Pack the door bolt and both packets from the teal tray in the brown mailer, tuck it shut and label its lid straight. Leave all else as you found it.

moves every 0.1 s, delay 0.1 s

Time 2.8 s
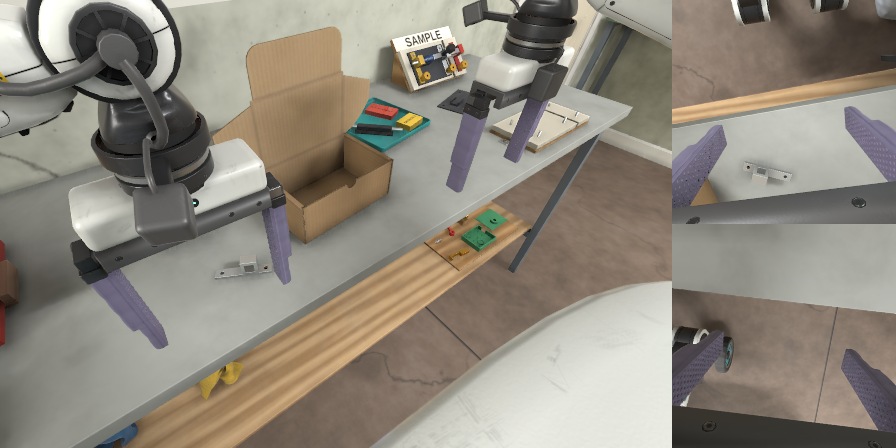C544 R561576352500600500582500557128e615531304 L472579294500600500417500444128e413524249 E466544

hold
R500498500 L500498500
R500492500e500492500 L500492500e500492500
R500484500e500483500 L500484500e500483500
R500478500e500478500 L500478500e500478500
R500474500e499477501 L500474500e501477500
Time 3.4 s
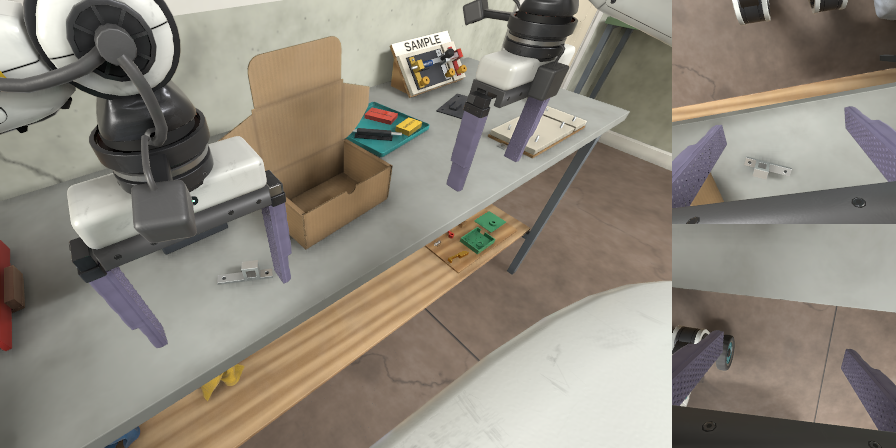C544 R561576352500600500582500557128e614531304 L472579294500600500417500444128e413524249 E466544

R500476500e499479501 L500476500e501478500
R500480500e500481500 L500480500e500481500
R500482500e500481500 L500482500e500482500
R500483500e500482500 L500483500e500482500
R500483500e500483500 L500483500e500482500
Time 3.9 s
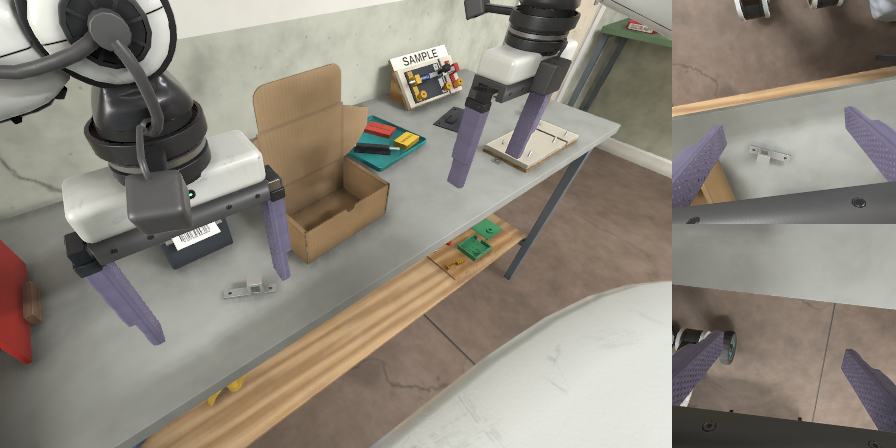C544 R561574352500600500582500557128e614530304 L472577294500600500417500444128e413523249 E466544

R500483500e500482500 L500482500e500482500
R500483500e500482500 L500483500e500482500
R500487500e501484499 L500488500e499485500
R500494500e501491499 L500495500e498493500
L500499500e499499500
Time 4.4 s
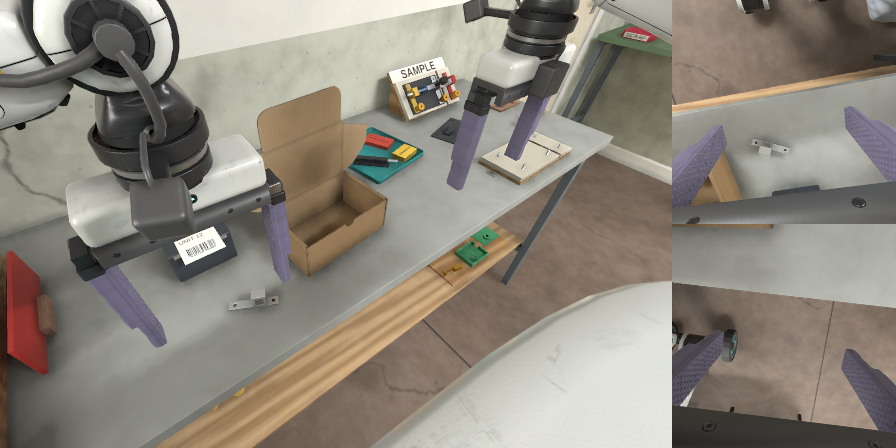C544 R561576352500600500582500557128e614531304 L472579294500600500417500444128e413524249 E466544

hold
L500499500
hold
hold
B500500496
B500500489
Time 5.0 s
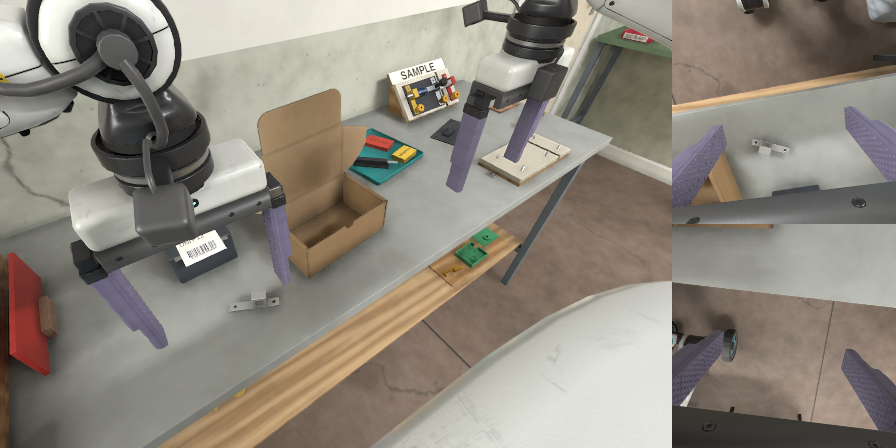C544 R561576352500600500582500557128e615531304 L472579294500600500417500444128e413524250 E466544

B500500480
R501500500 B500500472
B500500464
R501500499 L501500500 B500500457
B500500451
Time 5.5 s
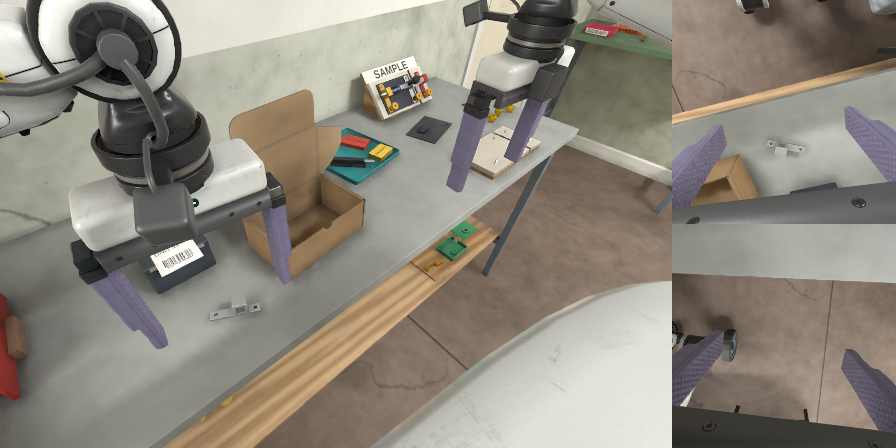C544 R561576352500600500582500557128e616531302 L472579294500600500417500444128e414524251 E466544

R501500500 B500500445
B500500439
B500500433
B500500429
B500500426
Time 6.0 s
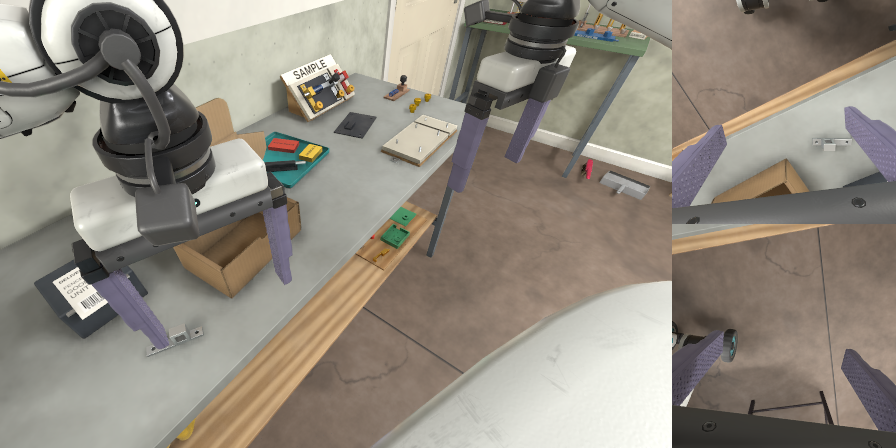C544 R561576352500600500583500557128e617531301 L473579294500600500417500444128e414524252 E466544

B500500423
R501500499 B500500420
L501500501 B500500419
B500500418
L500500500 B500500419
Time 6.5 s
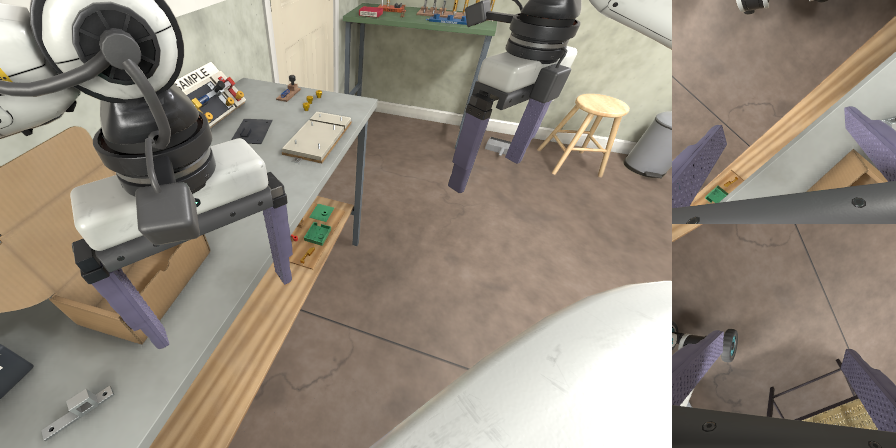C544 R562577352500600500583500556128e618532300 L473579294500600500417500444128e415524253 E466544

B500500420
B500500422
B500500424
B500500428
B500500433
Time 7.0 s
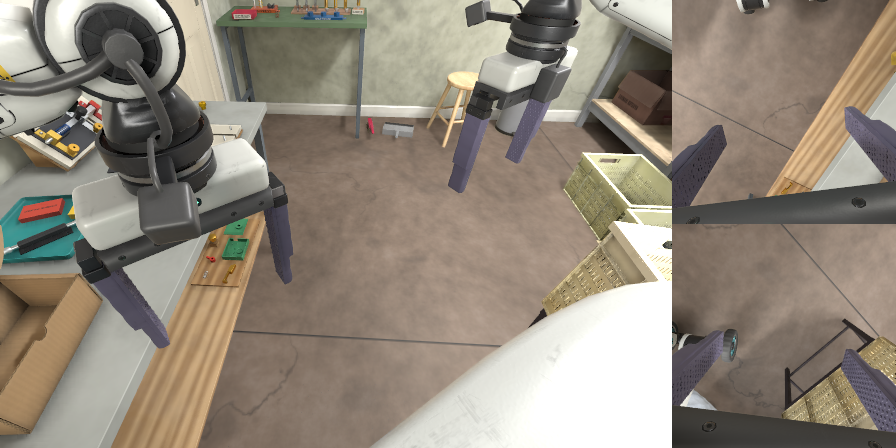C544 R562577352500600500583500557128e617532301 L473579294500600500417500444128e414524252 E466544

B500500438
R499499500 B500500443
B500500449
R499500501 B500500456
L499500499 B500500463
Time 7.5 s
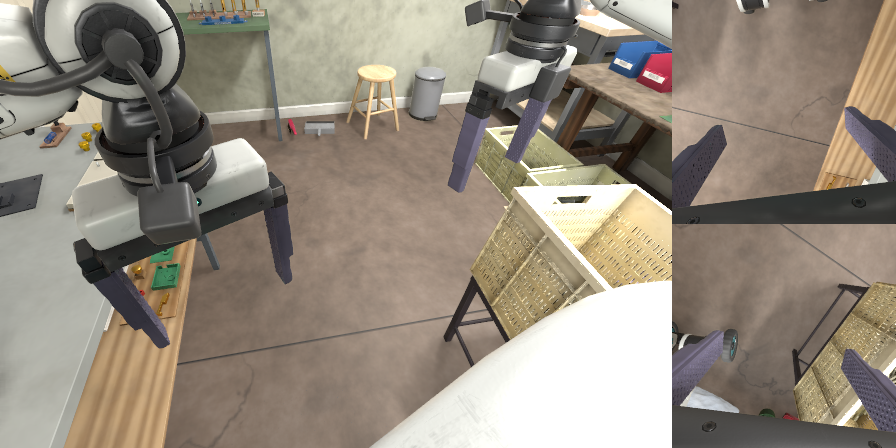C544 R561576352500600500583500556128e616531302 L473579294500600500417500444128e414524251 E466544

B500500470
B500500478
R499500500 B500500486
L499500500
B504500499
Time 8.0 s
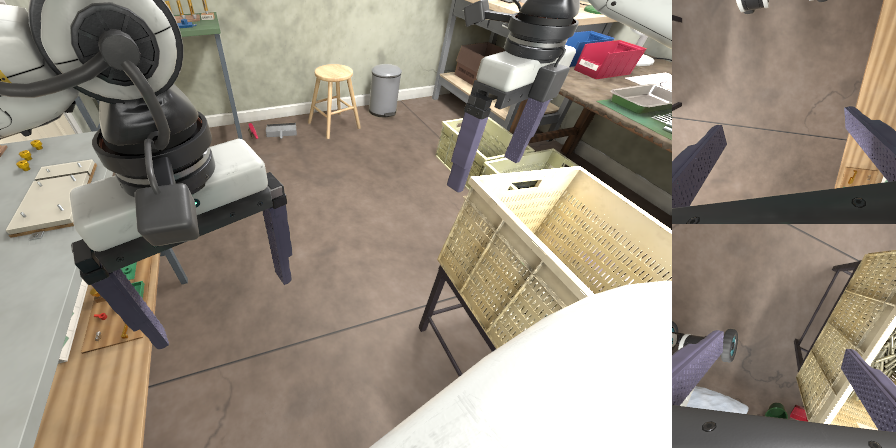C544 R561576352500600500583500557128e614531304 L472579293500600500417500444128e413524249 E466544

B512500500
B522500500
B531500500
B539500499
B546500499
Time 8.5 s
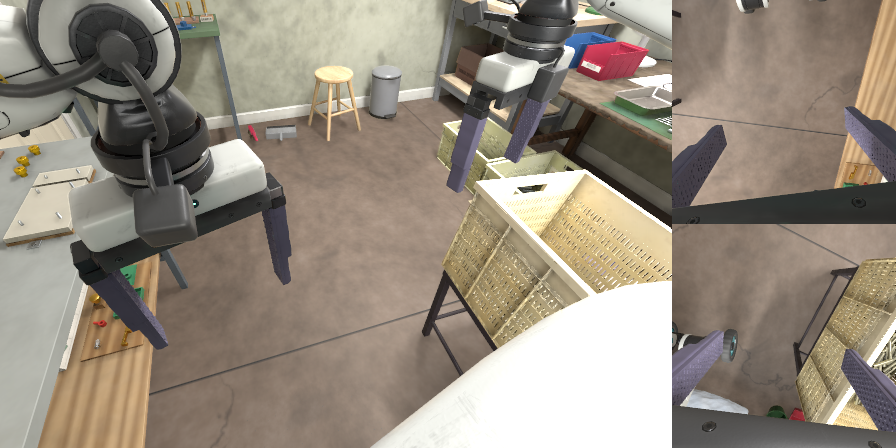C544 R561576352500600500582500557128e614531304 L472579294500600500417500444128e413524249 E466544

B553500499
B558500499
B562500499
B565500499
B567500499
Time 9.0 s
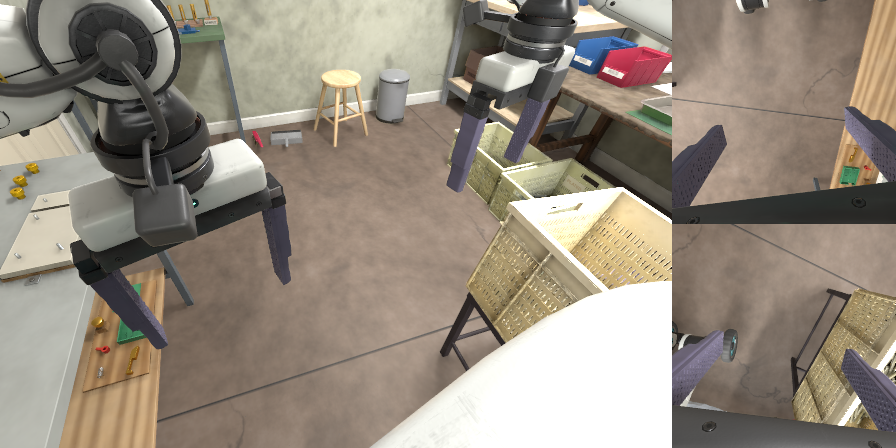C544 R561576352500600500582500557128e612531307 L472579294500600500417500444128e411524252 E466544

B568500499
B567500499
B565500499
B562500499
B558500499
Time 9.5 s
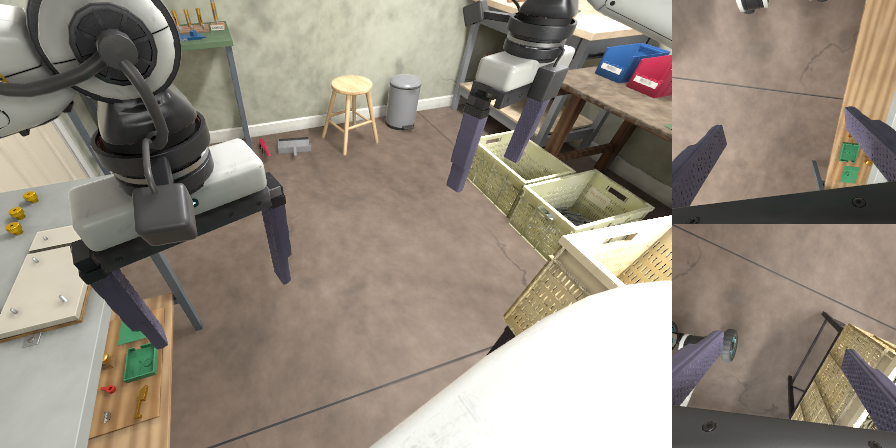C544 R561576352500600500583500557128e613531307 L472579293500600500417500444128e411524252 E466544

B552500500
B545500500
B538500499
B530500499
B521500500
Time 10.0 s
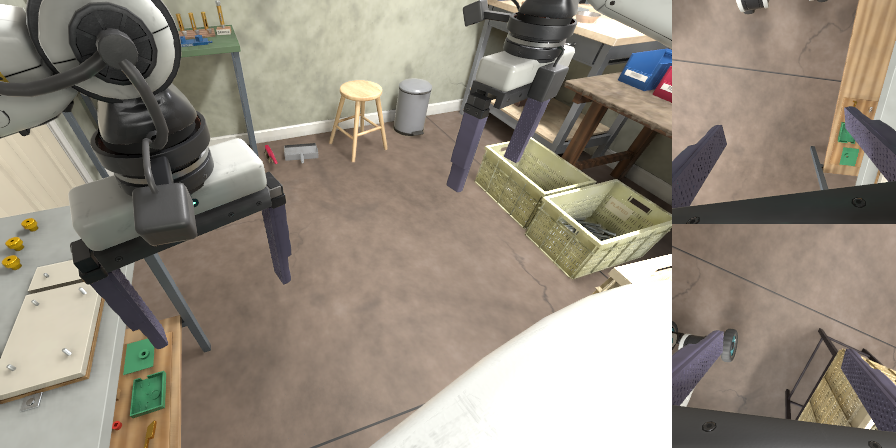C544 R561576352500600500583500557128e614531305 L472579293500600500417500444128e412524250 E466544

B511500500
B503500501
B500500505
B500500513
B500500521
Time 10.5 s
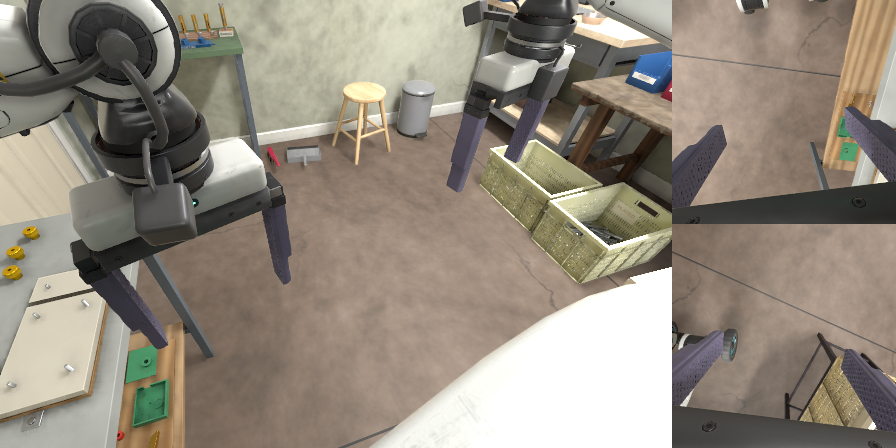C544 R561576352500600500583500557128e614531305 L472579294500600500417500444128e412524249 E466544

R498500501 B500500528
B500500534
B501500541
L499500500 B501500548
R499500500 B500500554
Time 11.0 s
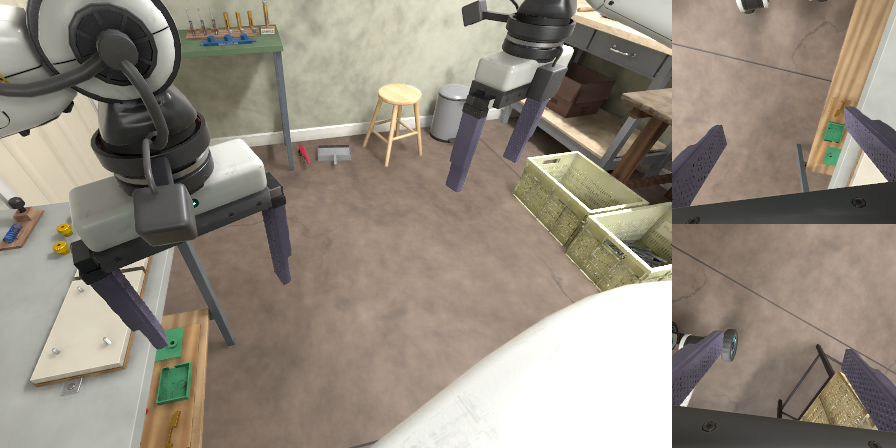C544 R561576352500600500583500557128e612531307 L472579293500600500417500444128e412524247 E466544

B500500559
B500500564
B500500569
R499500501 B500500573
B500500575
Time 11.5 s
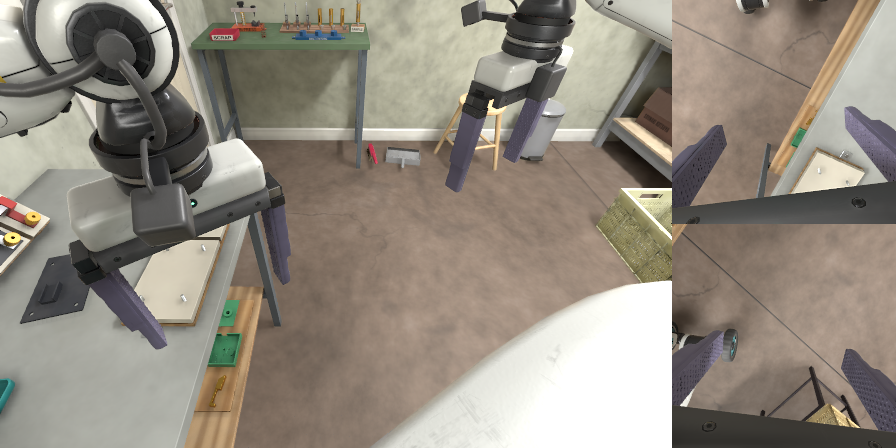C544 R561576352500600500583500556128e611531307 L472579293500600500417500444128e411524246 E466544

B500500578
B500500580
B500500582
L499500499 B500500582
B500500582
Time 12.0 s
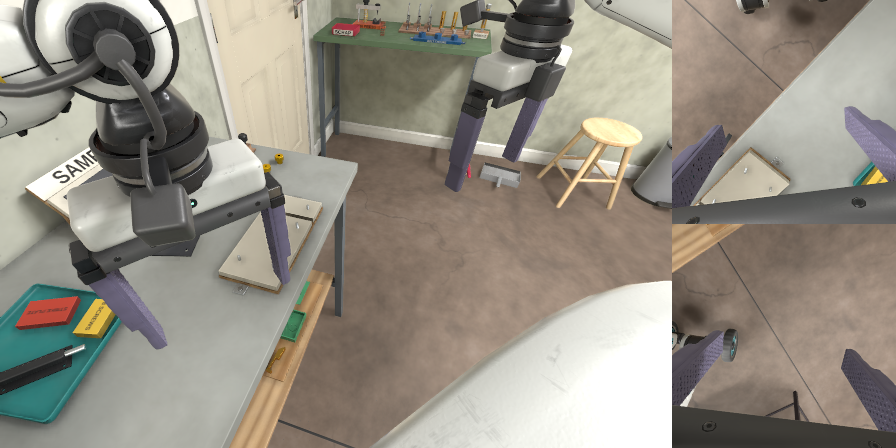C544 R560576352500600500583500557128e614530305 L472579293500600500417500444128e413524249 E466544

B500500581
B500500580
B500500578
B500500575
B500500572
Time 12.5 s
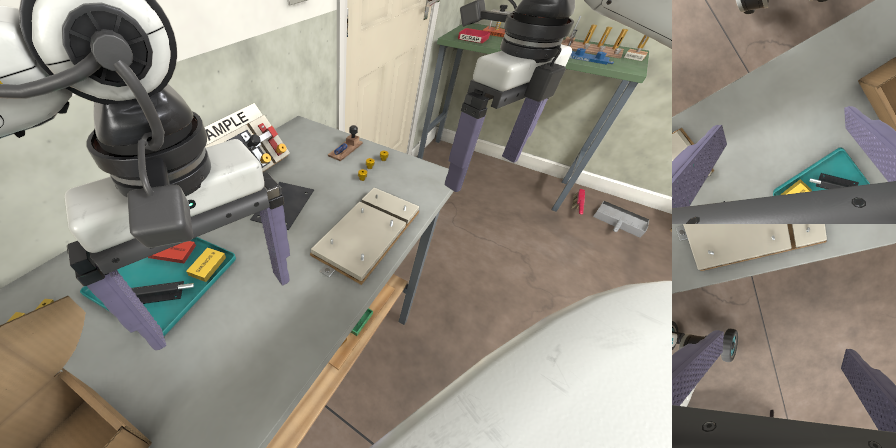C544 R560576352500600500582500557128e611530308 L472579293500600500417500444128e411524246 E466544

B500500568
B500500563
L501500500 B500500557
B500500552
R501500499 B500500546
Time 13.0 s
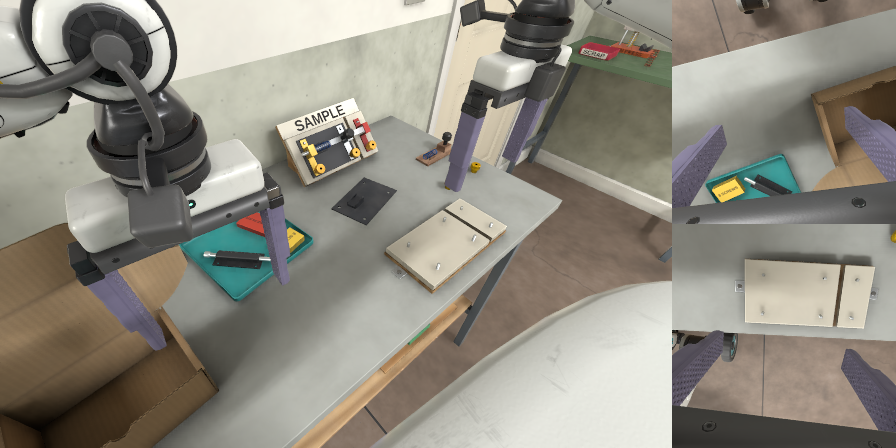C544 R560576352500600500582500557128e612530307 L472579293500600500417500444128e412524247 E466544

B500500540
B500500533
B500500526
R501500500 L501500501 B500500518
B500500511
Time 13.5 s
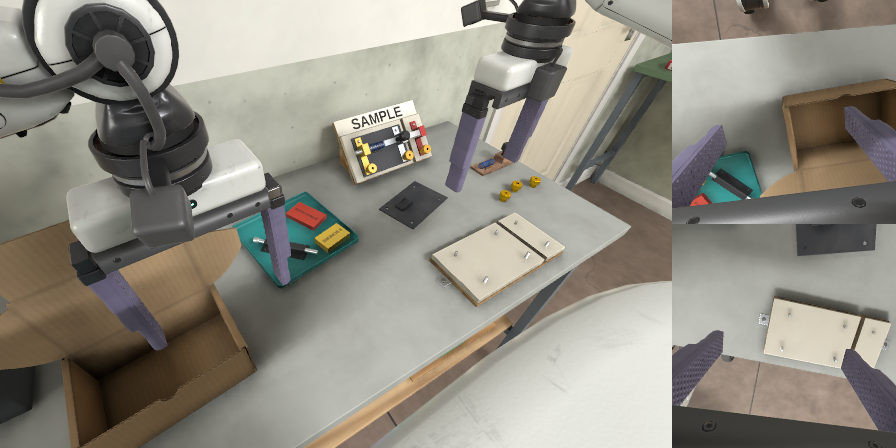C544 R561576352500600500582500557128e614531305 L472579293500600500417500444128e413524249 E466544

R501500500
hold
hold
hold
hold
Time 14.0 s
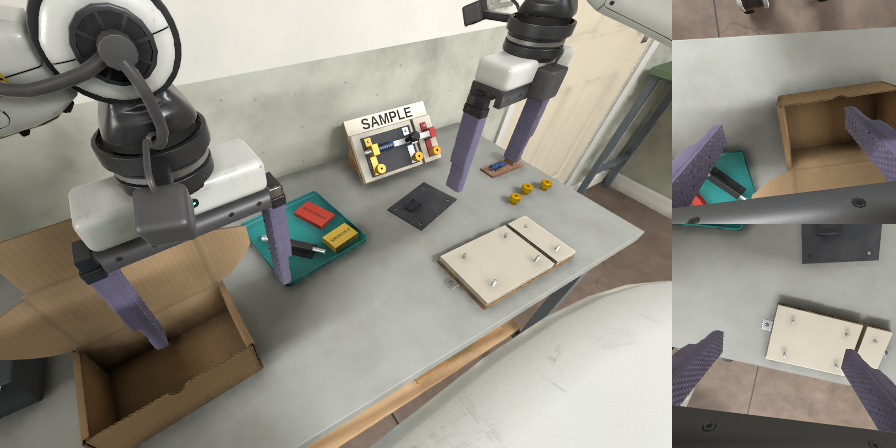C544 R561576352500600500582500557128e614531304 L472579294500600500417500444128e413524249 E466544

E510501
E535504
E568507
E596510
E611511
E608511
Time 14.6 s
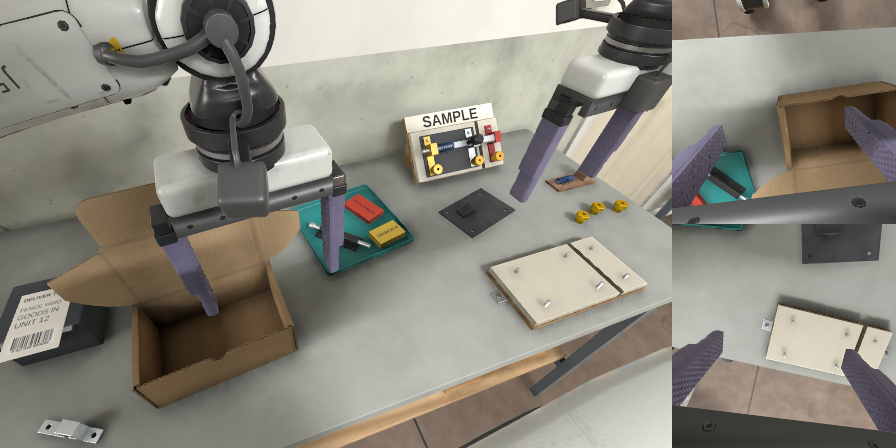C546 R596576330500600500595500530128e633530268 L494579300500600500405500470128e424523275 E483546

E586509
E553506
hold
hold
hold
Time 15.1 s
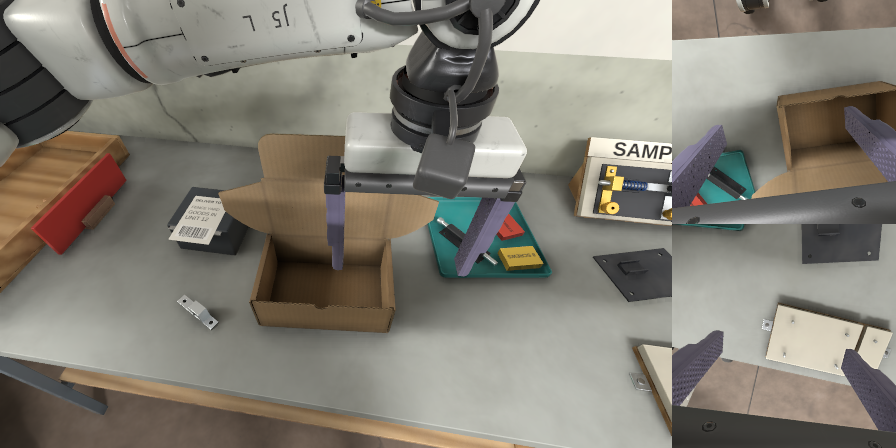C548 R627575291500600500600500494128e640529220 L521578299500600500400500506128e447523300 E504548

hold
hold
hold
R496505508501499500460
R492510518502497500460
R487515528503495500460
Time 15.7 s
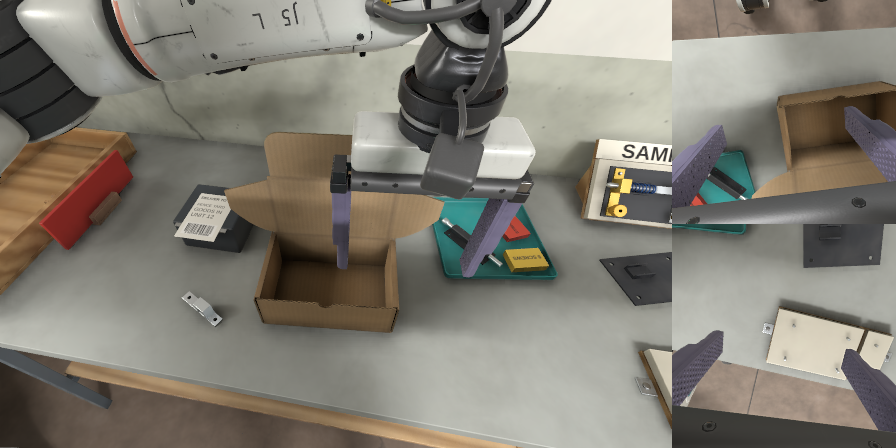C548 R627576292500600501600500494128e640529220 L522578299500600500400500507128e448522301 E504548

R483518536505494501500
R480521540505493501460
R480522541506493500460
R480522541506493500476e492489528
R479522541506493501500e490490530
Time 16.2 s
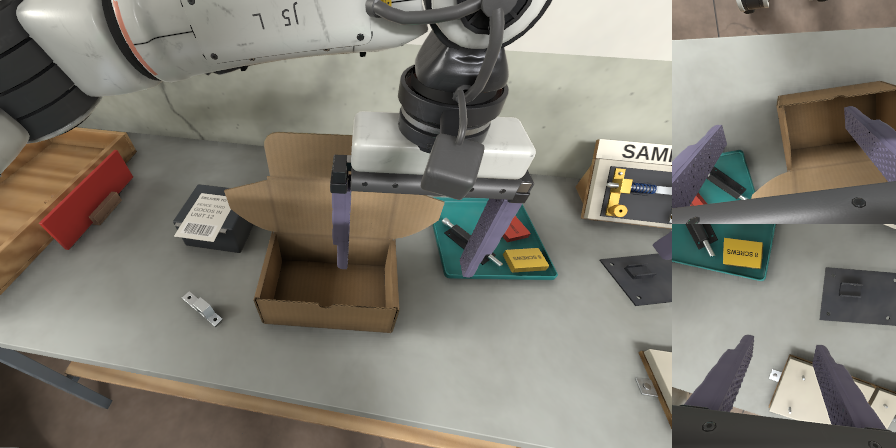C548 R616588314499600509600501508061e637521235 L522578299500600500400500507128e448522301 E504548

R479521541506493501500e489495531
R480521541506493501500e488498531
R480521542506493501500e486500532
R479521542506493501500e484502532
R479520542506493501500
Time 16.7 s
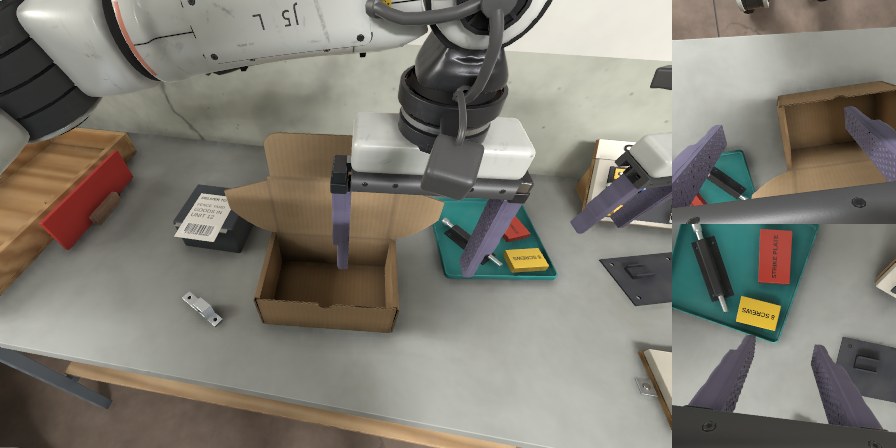C548 R605599334495598517598501520061e631519250 L522578299500600500400500507128e448522301 E504548

R481520542506493500500
R482522540
R483523537
R488520527
R493516516502500500500
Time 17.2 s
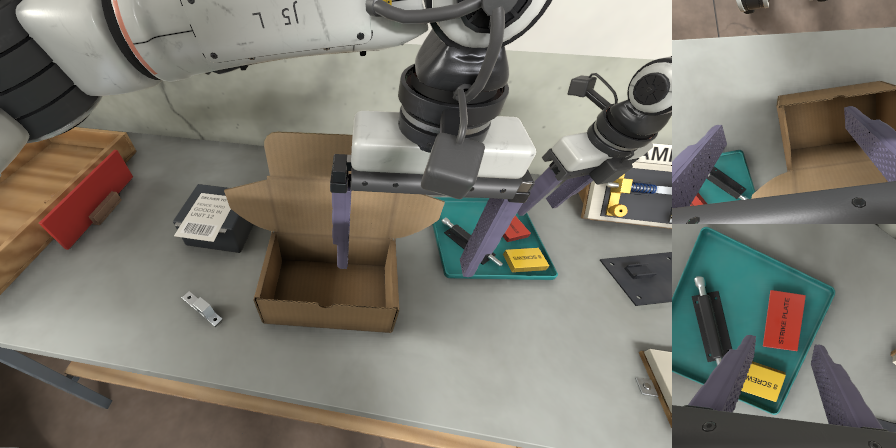C549 R595612356494597522596500527061e617526271 L522577298500600500400500507128e448522300 E504548

R497508508
R500502503
R500500500500500500500
hold
R500501501
R500508504e495502505
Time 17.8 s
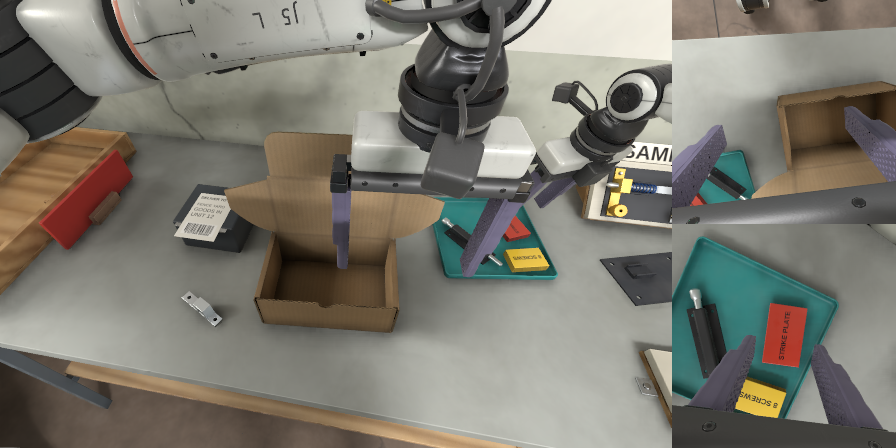C548 R594614358493597523596500528061e615528272 L522577299500600500400500507128e448522301 E504548

R498515508e491507509
R497520510e489512511
R498522510500500500497e488513511
R499520508
R499517505
